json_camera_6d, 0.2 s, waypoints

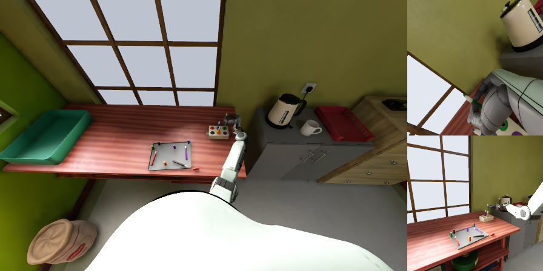R 164 -136 996, -68 -41 61, 74 -42 53, 0, tips 22 43 129, 24 68 131, 8 54 78, -14 51 69. Camera 1650, 0 -62 -79
{"arm": {"position": [0.164, -0.136, 0.996], "rotation": [-0.044, -0.810, -0.584, 0.736, -0.422, 0.530], "gripper": 0.000, "thumb": [0.022, 0.043, 0.129], "index": [0.024, 0.068, 0.131], "middle": [0.008, 0.054, 0.078], "ring": [-0.014, 0.051, 0.069]}}

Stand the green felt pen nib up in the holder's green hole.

{"arm": {"position": [0.163, -0.125, 1.011], "rotation": [-0.038, -0.803, -0.595, 0.740, -0.423, 0.523], "gripper": 0.000, "thumb": [0.022, 0.046, 0.127], "index": [0.025, 0.064, 0.128], "middle": [0.008, 0.053, 0.078], "ring": [-0.014, 0.050, 0.070]}}
